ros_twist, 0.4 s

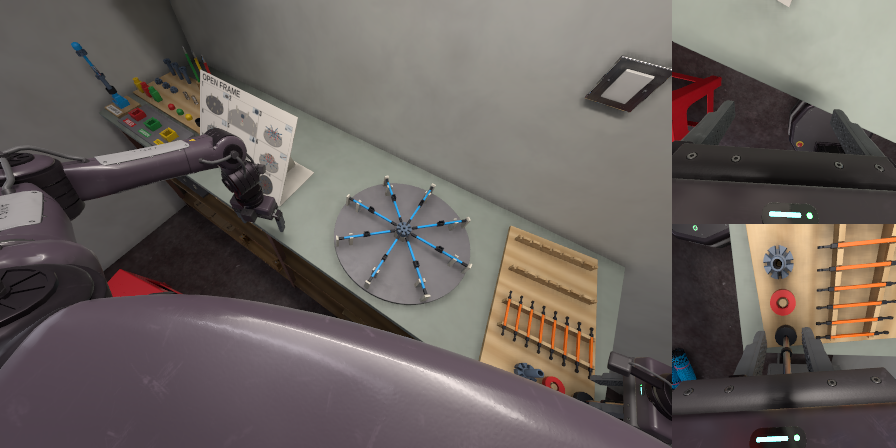R 220 -491 888, 0 -1 -100, 97 -23 0, 40. L 436 332 829, 0 0 -100, 0 -100 0, 110. Base. Camera 118 17 1484, 49 13 -86, 26 -96 0

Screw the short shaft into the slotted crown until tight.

right_twist: {linear: {x: -0.012, y: -0.051, z: 0.001}, angular: {x: 0.02, y: 0.01, z: 0.00}}
right_gripper: {position: 0.040}
left_twist: {linear: {x: 0.000, y: 0.000, z: 0.000}, angular: {x: 0.00, y: 0.00, z: 0.00}}
left_gripper: {position: 0.110}
cmd_vel: {linear: {x: 0.000, y: 0.000}, angular: {z: 0.000}}
